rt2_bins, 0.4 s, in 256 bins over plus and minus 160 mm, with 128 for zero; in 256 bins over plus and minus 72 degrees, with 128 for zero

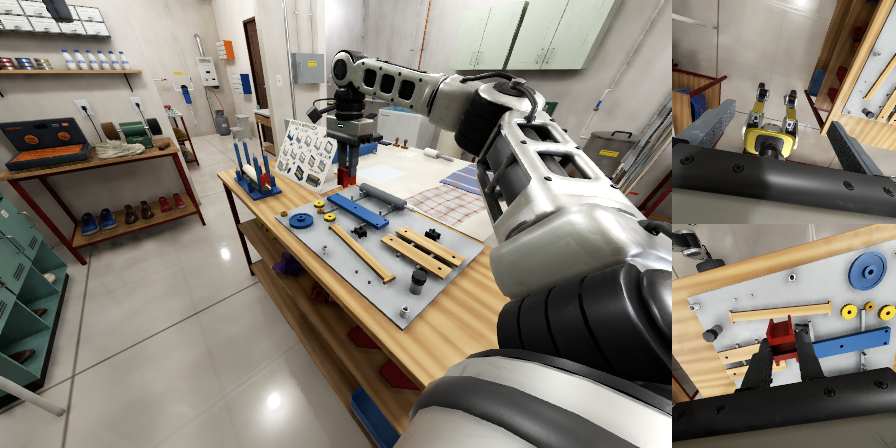R 507 -429 283, 0 1 -100, 100 -2 0, 27. L 404 16 531, 0 0 -100, 0 -100 0, 110. Base. Head -40 34. Camera 108 -57 490, 63 -53 -56, -64 -77 0

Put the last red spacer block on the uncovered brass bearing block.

0 131 128 130 128 128 125 197 128 128 128 128 128 128 0 128 128 128 128 128
